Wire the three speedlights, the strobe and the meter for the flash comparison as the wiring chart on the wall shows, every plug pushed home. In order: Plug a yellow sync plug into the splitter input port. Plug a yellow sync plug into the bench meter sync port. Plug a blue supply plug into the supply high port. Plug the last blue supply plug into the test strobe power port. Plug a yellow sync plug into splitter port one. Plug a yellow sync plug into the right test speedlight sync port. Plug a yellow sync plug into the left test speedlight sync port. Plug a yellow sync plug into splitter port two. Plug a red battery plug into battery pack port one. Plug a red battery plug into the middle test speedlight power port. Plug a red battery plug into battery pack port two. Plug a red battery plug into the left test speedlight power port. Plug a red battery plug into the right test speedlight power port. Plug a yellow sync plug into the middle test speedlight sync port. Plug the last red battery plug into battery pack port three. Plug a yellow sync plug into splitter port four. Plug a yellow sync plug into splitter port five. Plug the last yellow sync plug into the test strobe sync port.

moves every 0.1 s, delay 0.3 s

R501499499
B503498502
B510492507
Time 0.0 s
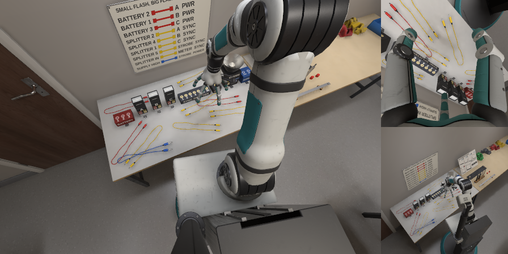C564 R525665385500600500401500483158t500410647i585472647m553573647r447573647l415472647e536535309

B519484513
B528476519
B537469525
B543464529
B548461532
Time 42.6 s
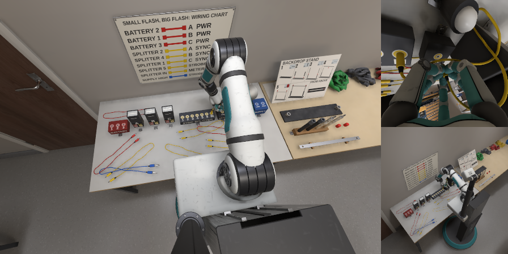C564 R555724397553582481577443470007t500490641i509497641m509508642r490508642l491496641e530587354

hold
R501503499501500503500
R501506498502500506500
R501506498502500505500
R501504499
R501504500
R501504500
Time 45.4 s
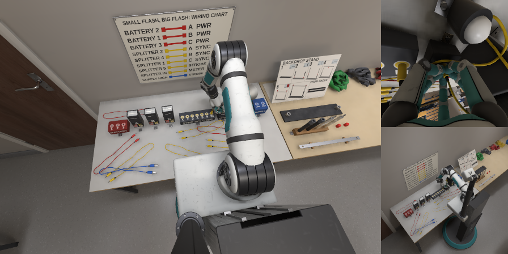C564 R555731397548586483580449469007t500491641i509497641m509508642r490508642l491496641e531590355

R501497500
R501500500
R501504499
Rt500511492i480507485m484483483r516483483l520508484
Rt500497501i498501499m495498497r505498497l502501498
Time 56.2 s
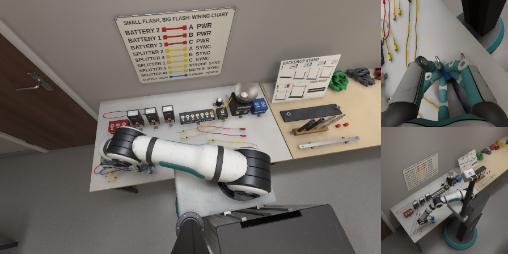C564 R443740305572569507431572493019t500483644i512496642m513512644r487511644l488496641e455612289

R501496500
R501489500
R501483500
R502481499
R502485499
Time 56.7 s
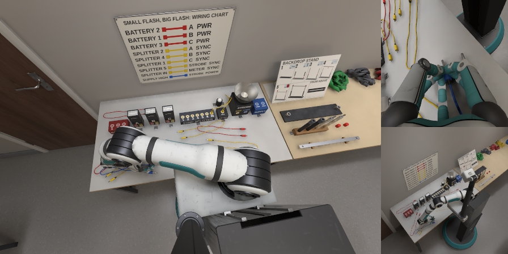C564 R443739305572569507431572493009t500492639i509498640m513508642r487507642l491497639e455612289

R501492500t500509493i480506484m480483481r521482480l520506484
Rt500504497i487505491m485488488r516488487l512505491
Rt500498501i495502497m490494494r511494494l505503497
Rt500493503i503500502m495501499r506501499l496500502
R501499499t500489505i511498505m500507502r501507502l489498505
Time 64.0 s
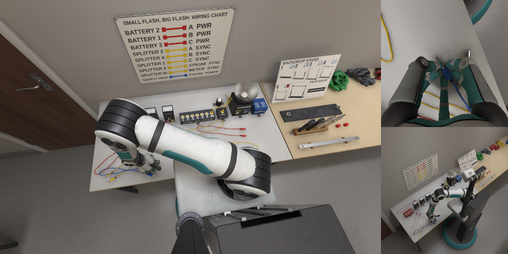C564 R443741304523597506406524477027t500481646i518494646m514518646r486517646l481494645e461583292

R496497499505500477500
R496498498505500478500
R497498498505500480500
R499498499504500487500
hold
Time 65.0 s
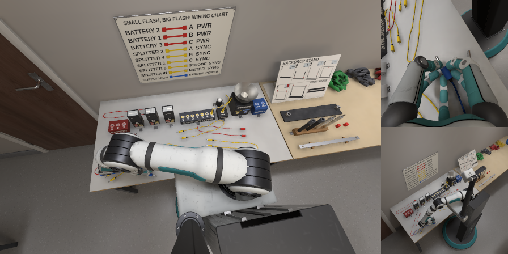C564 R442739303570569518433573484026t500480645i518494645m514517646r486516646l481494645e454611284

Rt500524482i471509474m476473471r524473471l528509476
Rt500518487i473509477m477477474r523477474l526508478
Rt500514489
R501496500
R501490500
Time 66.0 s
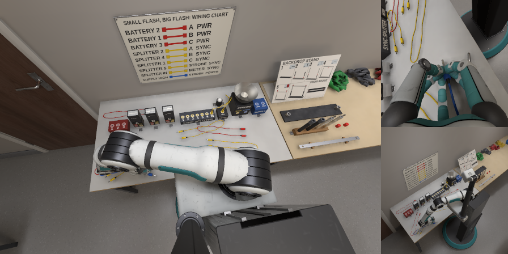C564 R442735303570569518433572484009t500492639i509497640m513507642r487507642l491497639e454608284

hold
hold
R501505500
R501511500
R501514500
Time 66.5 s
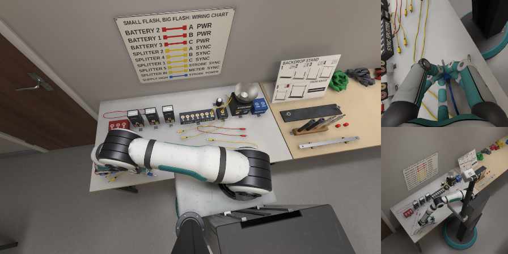C564 R442732303570569518433573484009t500492639i509497640m513507642r487507642l491497639e455604284

R501513500i475508478m478479475l524508479
R502508500t500507495i483505487m483486484r518485484l516505488
Rt500492503i501500500m494501498r506501498l498500501
Rt500482507i515495506m503513504r497513504l485495507
Rt500482507i517495507m504516505r496516505l483495507
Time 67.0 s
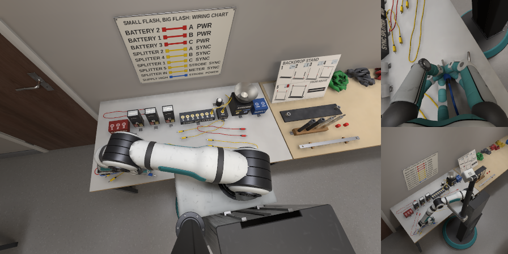C564 R442738303571569518433573484009t500492639i509497640m513507642r487507642l491497639e454610284

R500499499t500488504i514496505m505514504r495514504
Rm503510502r497510502
Rm500502501r500503501
R501498500m499499500r501499500
R499493500r502498500
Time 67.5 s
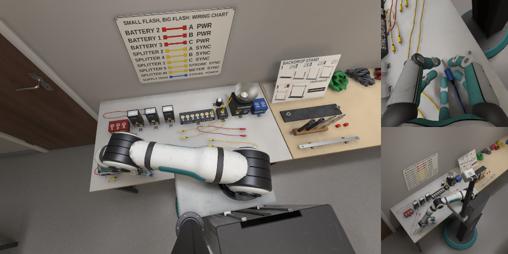C564 R442738303570569518433573484038t500473647i524492646m517522646r483521646l476492646e454610284

R498488499
R497485498
R497485498
R498490499
hold
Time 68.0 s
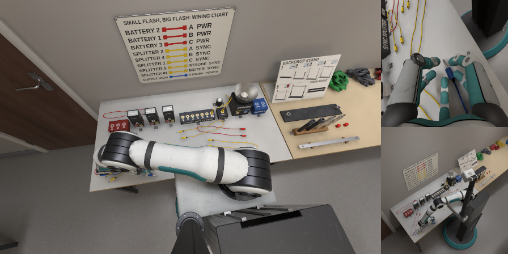C564 R441735303570569518433572484041t500472646i526491646m517523647r484523647l474491646e454608284

hold
hold
R501500500498500507500t500501500i499500500m499498499r501498499l501500500
R502500500496500514500t500504500i496501500m497496499r502496499l504501500
R502500500496500517500t500503499i496501498m497496498r503495498l504501498
R502500500496500517500t500501500i499500500m499500500r500499500l501500500
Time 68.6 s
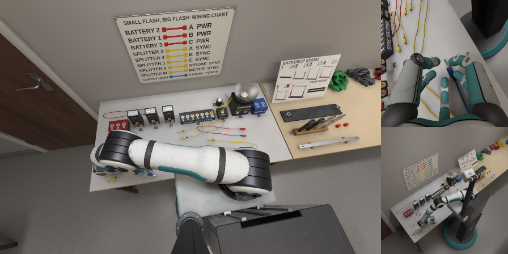C564 R440732303570569518433573484041t500472646i526491646m517523647r484523647l474491646e455606284

R501500500496500517500t500501501i499501501m499499501r501500501l501501501
R501500500496500517500t500502499i497501499m499498499r502498499l503501499
R502501500496500517500t500501500i500500501m500500501r500500501l500500501
R502501500495500517500t500501500i500500501m500499500l500500501
R502500500495500517500t500500501i501500501r499501501l499500501
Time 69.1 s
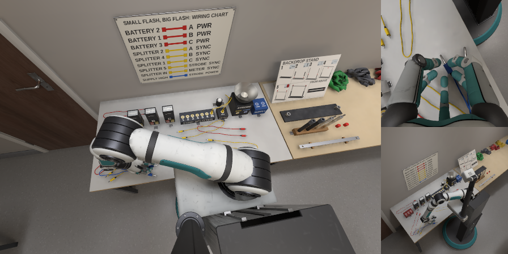C564 R439733303548587512416549479034t500475646i524492646m515521646r486519646l477492646e458589287

R501500500496500516500
R501500500498500510500
hold
R501499499500500501500
hold
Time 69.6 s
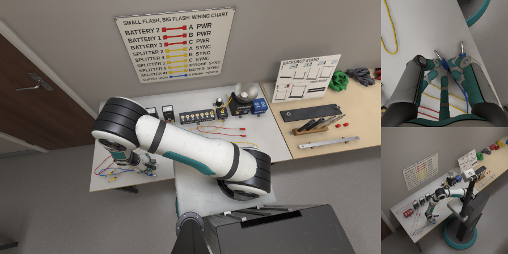C564 R439734303522597505406523476032t500477647i523493647m514519646r486519647l477493647e463578291

hold
hold
hold
hold
hold
hold
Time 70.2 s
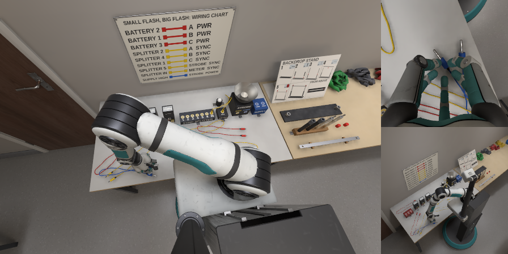C564 R438735303516599504404516476032t500477647i523493647m514519646r486519647l477493647e464577291

R504507502
R506514503
R505515502
R502511501
R503508501
R505505501
R506503501
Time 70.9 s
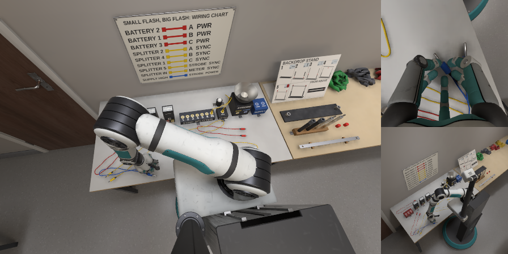C564 R440740303516599504404517476032t500477647i523493647m514519646r486519647l477493647e463581292

R506503501t500501501i498501500m500500501r502498500l502501500
R506502501t500499500m499499499r501499499
R506502500500500499500t500501500i496501498m497497498r503496498l504501498
R504501500502500492500
R500500499504500485500
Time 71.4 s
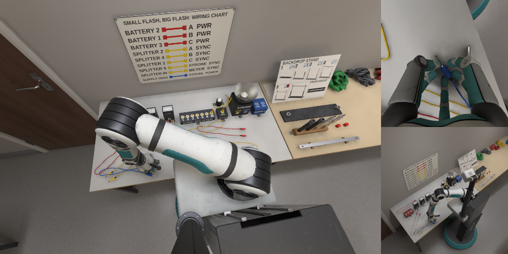C564 R441741304516599504404516476031t500479646i522493647m515520647r486519647l478493647e462583293

R498499499505500481500
R497498499505500478500
R497497499505500477500
R497497498506500477500
R497498498506500478500
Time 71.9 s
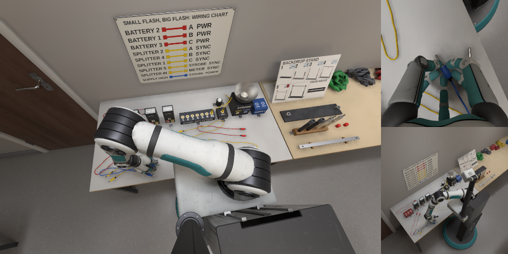C564 R442741304537592510410538478027t500480646i519494645m514517645r486516646l481494645e459588290

R497498498505500480500
R499498499503500487500
Ri499500500m497499500l501500500
hold
hold
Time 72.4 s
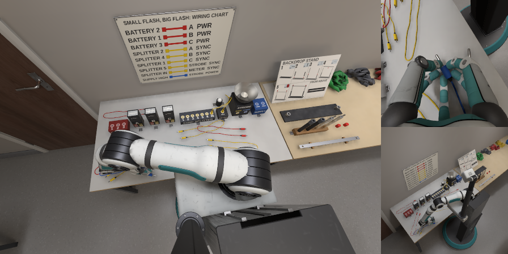C564 R441740304569570517432571483027t500480646i519494645m514518645r486516646l481494645e455609285

Rt500501500m497498499r503499499l501501500
hold
hold
Ri499501500
hold
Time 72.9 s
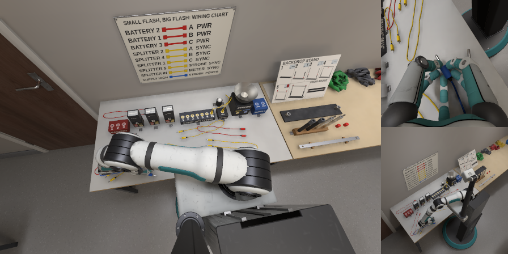C564 R441740304570569517433572483026t500480646i518494645m514517646r486516646l482494645e454612285

hold
Ri501500500r503500500
Rt500498500i503499501m498500500r501502500l497499501
Rt500497501i505498502m499502501r500503501l495498502
hold
Rm499502500r500503501l497499501
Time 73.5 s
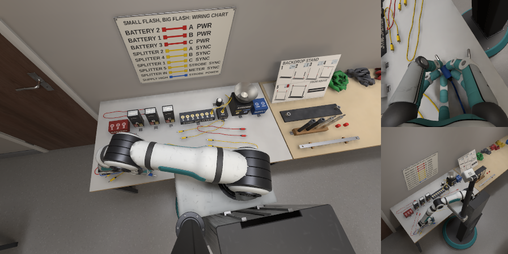C564 R441740304570569517433572483026t500480646i518495645m514517646r486516646l483495645e454612285

Rt500499500r501502500
hold
Rm499502500r501502500
hold
Rr501502500
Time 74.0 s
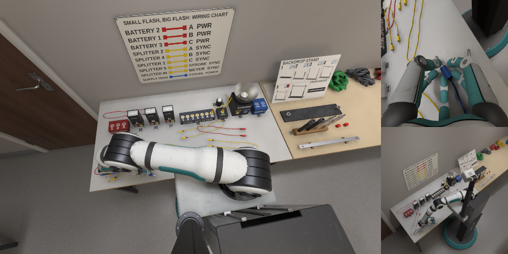C564 R441740304570569517433572483030t500477647i522493647m514518647r485518647l478493647e454612285

hold
Rm498502500r502503500
hold
hold
R499500499502500494500m498502500
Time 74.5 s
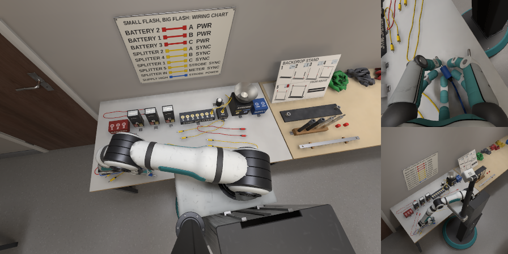C564 R441740304570569517433572483031t500477647i522493647m514518646r486518646l478493647e454612285

R500500499503500491500
Rm498502500r502502501
hold
hold
Rm499503501
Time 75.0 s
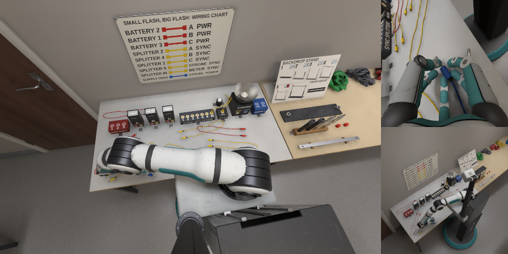C564 R440739304575563519439578485031t500477647i522493647m514518646r485519646l478493647e454617284

Rr503502500
Rt500503500i496501500m500502501r502500500l504501500
Rt500505500i495502500m500501500r501500500l505502500
Rt500505500i494502500l505502500
Rt500505500i494502499m500501500l506502499
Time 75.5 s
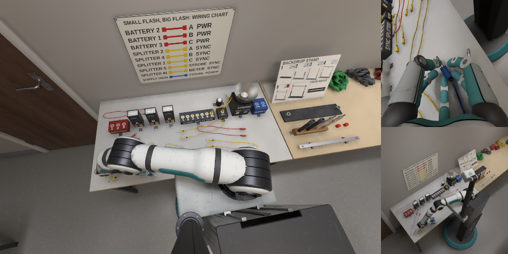C564 R440739304575563519438577485031t500477647i522493647m514519647r485519647l478493647e454617284

Rt500505500i494502500l506502500
Rt500505500i495502500l505501500
R503501500t500505500i495502500l505501500
Rt500505500i494502500l506502500
Rt500506499i494502499l506502499
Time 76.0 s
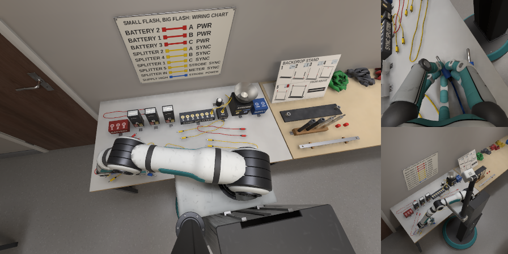C564 R441739304575563519439578485025t500485647i514496647m514518646r485518647l486496647e454617284

Rt500506499i492502501l502500499
Rt500506499i498500498
Rt500507499
Rt500508499i499498497l501499499
Rt500508499
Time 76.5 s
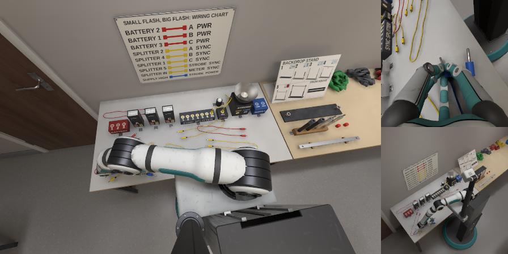C564 R441739304575563519439578485022t500490648i510498649m514518646r485518647l489498648e454617284

Rt500515492i481503489m491489493r511487492l517503490
Rt500525481i465508476m482476482r520474480l533508476
Rt500533470i454511459m475467468r527466466l542509460
Ri455510460
Rt500530474i455509459m477472470r526472468l540506462
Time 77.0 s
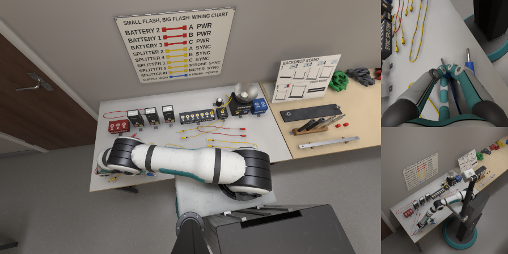C564 R441739304575563519439578485014t500496648i509501647m513516645r486516646l490500646e454617284

hold
R502496500
R502490500499500503500
R501484500499500505500r525474469l539508462
R501481501499500505500m483470472r521473471
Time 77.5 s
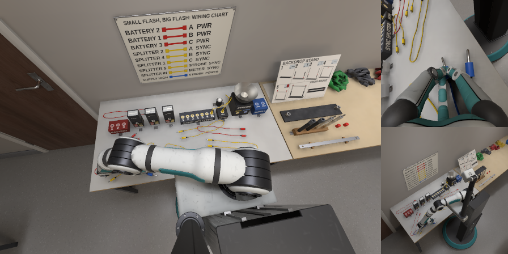C564 R441739304576563519439578485008t500498646i505506647m510514644r486509644l492501645e454618284

R502484500499500504500r519473472l539508463
Rt500529474
R501497500t500525479i464505468m487474478r516477478l534507470
Rt500520485i471504478m492479486r513482486l527505479
Rt500514490i480502486m497486492r509489492l519503487
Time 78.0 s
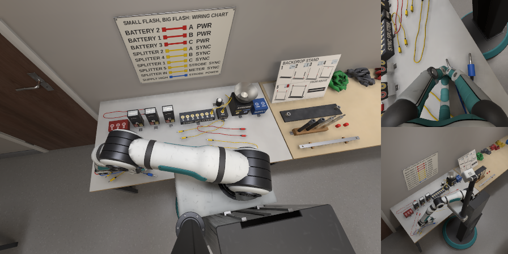C564 R441732304571568518434573484005t500498646i503506646m505515643r494511643l492501645e455606284

Rt500508495i488500494m502493498r504495498l510501494
Rt500502498i496498499m506500501r498502502l502500499
Ri496499498r498502502
Rt500503497
hold
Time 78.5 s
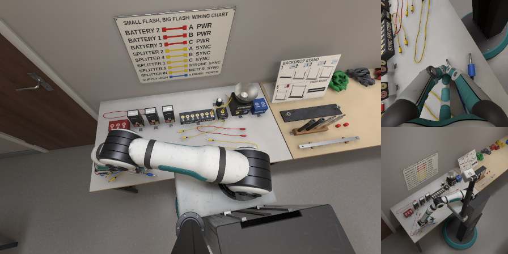C564 R441732304571568518434573484007t500495647i506504648m510515644r496511643l490501646e455605284

Rt500500499i499499500m503501501r499500502l500499500
Ri499499501m501499502r500498503l503500503
Rr501497501l503501502 B499501500
Rm498498500r502495500l505501501 B496505500
Rm497496499r503493499 B492510500
Rm496496499 B488516500
Rt500501499r503492502l504501499 B484521500
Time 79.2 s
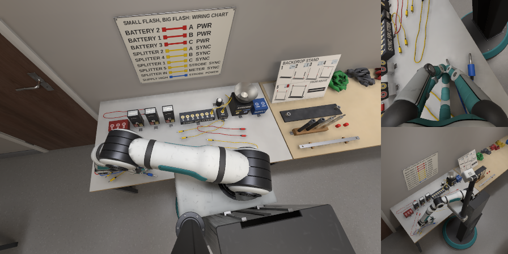C564 R441732304571568518434573484013t500492647i508503650m515516647r495512647l489500650e455605284

Rt500499499i498500499m496496500r503493501 B481525500
Rl505502498 B477529501
Rt500499499m496495499 B475533501
R501499499t500499499m495494499 B473535500
Rt500499499 B472536500
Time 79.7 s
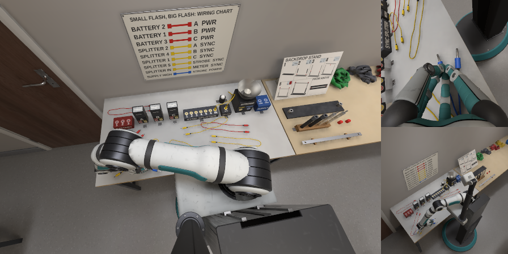C564 R441732303571568518434573484009t500491647i508501650m512514647r497510651l489499652e453606283

Rt500499499m495493498 B471536500
Rt500498499m493492499 B472536500
Rt500498500m493491500 B473535501
Rt500503498i490506494m491488494r507490494l511506493 B475533501
Rt500516490i472512479m482475475r518474480l528512478 B477530500
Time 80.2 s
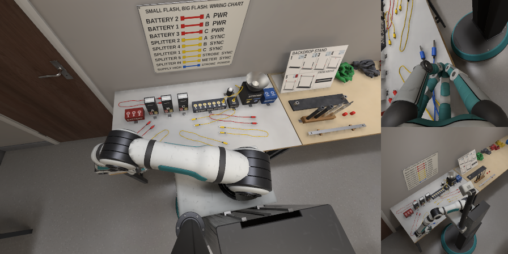C564 R441732304571568518434573484007t500487646i509499651m510511649r498506650l490497652e455605284

Rt500526481i459517461m475466457r527462462l541516460 B480526500
Rt500521484i463516466m477470464r525467467l535516466 B483522500
Rt500514491i471514477m482478477r518475479l526513478 B487517500
Rt500507495i480512485m487486486r512484487l517510486 B492511500
Rt500501499i490508493m492494493r504493495l507507494 B496505500
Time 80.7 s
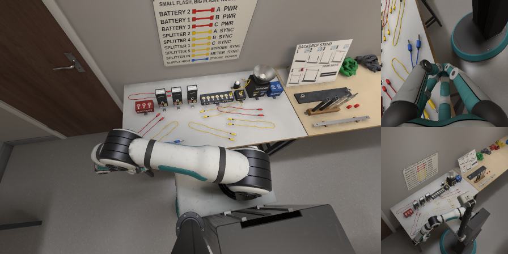C564 R441732304571568518434573484000t500490644i507496650m510506648r500502648l493497649e455605285

Rt500498500i495506496m495497496r501498498l502505497
Ri495506496r500498498l502505497
Rm495496497r500498498
Ri495506497r500499498l504503497
Rt500501500
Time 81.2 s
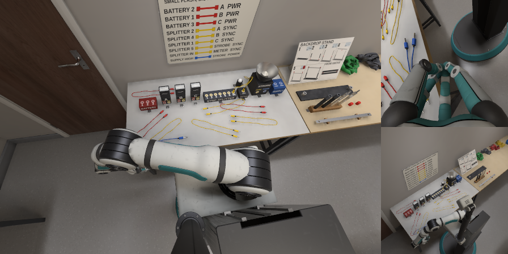C564 R442732304571568518434573484003t500488644i510495651m512507647r502502647l490498649e455605285

Rt500502499i493507495m494494495r501497496l507503496
Rt500513492i476512481m484480482r513481483l525508482
Rt500521485i464515467m478471470r520471470l537511468
Rt500514491i473513478m483478480r515478480l529509478
Rt500507496i482510488m489486489r508487489l518507488
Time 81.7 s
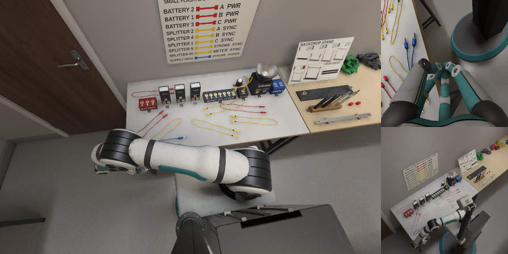C564 R441732304571568518434573484004t500487644i510495650m512508647r500503647l488500649e455605284

R504496503499499501500t500504496i486509489m491489490r505490491l514506490
R511491511498498504500t500497499i498504495m498497495r497501497l502502495
R521487522496497507500t500488502i514499499m506508500r486516500l486497499
R532486534494496511500t500485504i520497500m510513502r482521501l481495500
R539488541493497514500
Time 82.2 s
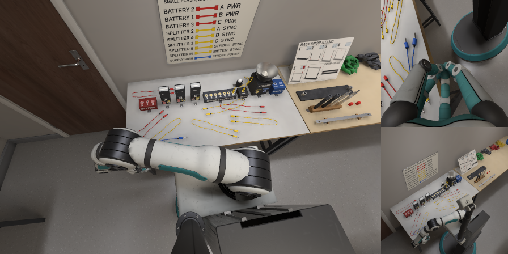C564 R442731305570569518433572482001t500489642i509494649m512506645r501502645l490499648e455604285

R542493544493498516500i510497500m504507501r492511501l491496500
R542498545494500516500t500499501i502499500m499503501r498503501l498498500
R542501544495502517500i499500499m497501500l502499500
R542505544496503518500t500501500i498501499m497501500r501499500
R542509543497504519500t500501500i497501500m497500500l503499500
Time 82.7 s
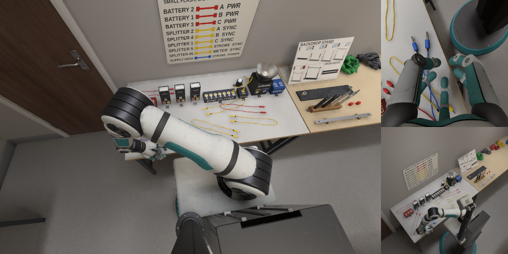C564 R459727324551585512419552472038t500474646i528492648m521518647r484522646l472494647e464582299

R537513538499504518500t500501500r501499500
R528514528500504514500i498500500m498500500r501499500l502500500
R517512516500502509500r501499500
R507506506i499500499m498500500l502500500
hold
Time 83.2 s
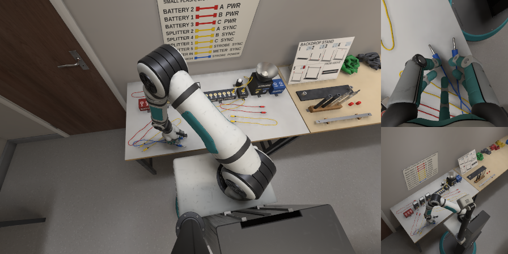C564 R479732346521598504405521475035t500475646i525492648m517519647r485521646l475493647e484573323

Ri499500500r500499501
Rt500501500
Ri499500500m499500500l501500500
hold
hold
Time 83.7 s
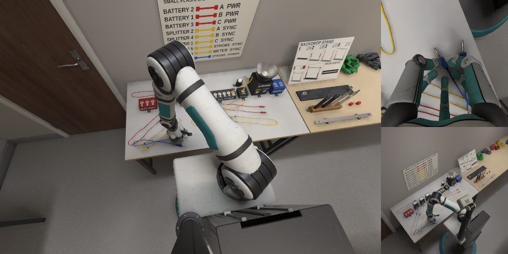C564 R481735349516599504404516476033t500476646i524492647m515519647r486520647l477493647e488574329

hold
R504502501500507500500
R506505503500512500500
R506508502500509500500
R504509500
R502509500
R502509500
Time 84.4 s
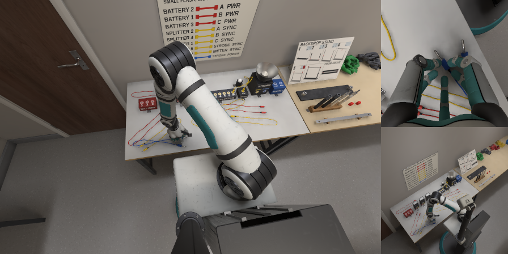C564 R482736350516599502403517485032t500476646i523492647m514519647r486519647l478493647e489575330

R504508500
R506505500
R508502500
R510502500t500500501i499500500m500499500r501499500
R509502500
